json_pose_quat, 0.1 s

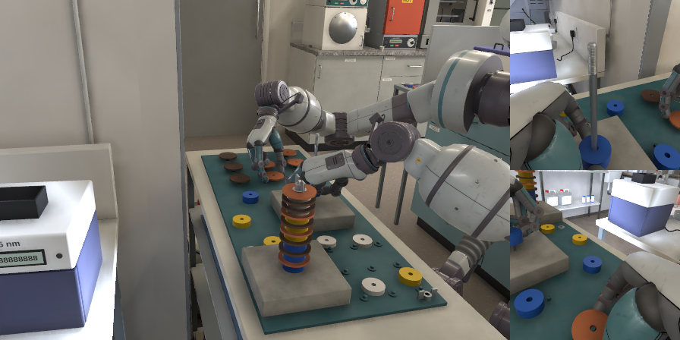R 599 -465 30, -5 42 -91, 99 13 0, 32, tips 22 21 153, 22 92 154, 9 54 90. L 665 -253 66, -24 -45 -86, -85 53 -4, 20, tips 24 -30 134, 25 -85 135, 9 -55 81. Camera 1363 349 506, -60 -70 -39, -77 64 3
{"right": {"position": [0.599, -0.465, 0.030], "rotation": [0.161, -0.643, -0.735, -0.142], "gripper": 0.032, "thumb": [0.022, 0.021, 0.153], "index": [0.022, 0.092, 0.154], "middle": [0.009, 0.054, 0.090]}, "left": {"position": [0.665, -0.253, 0.066], "rotation": [0.222, 0.464, -0.845, 0.144], "gripper": 0.020, "thumb": [0.024, -0.030, 0.134], "index": [0.025, -0.085, 0.135], "middle": [0.009, -0.055, 0.081]}}

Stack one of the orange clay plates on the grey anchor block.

{"right": {"gripper": 0.017, "thumb": [0.022, 0.026, 0.152], "index": [0.023, 0.087, 0.154], "middle": [0.009, 0.054, 0.086]}, "left": {"position": [0.665, -0.253, 0.047], "rotation": [0.221, 0.465, -0.845, 0.144], "gripper": 0.016, "thumb": [0.024, -0.032, 0.133], "index": [0.026, -0.082, 0.134]}}
